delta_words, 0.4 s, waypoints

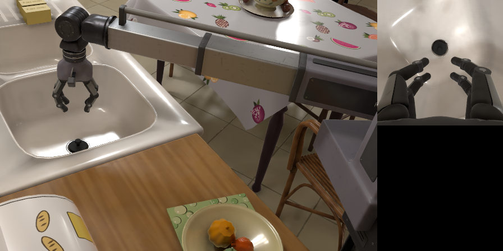R -229 766 1026, 0 100 -1, -99 0 -11, 43, tips 18 -29 147, 18 30 147, -18 29 147, -18 -29 147. Camera 1637, 7 62 78, 99 -12 0

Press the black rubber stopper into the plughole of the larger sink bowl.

R up 19 close 1t500500500i500500500m500500500r500500500
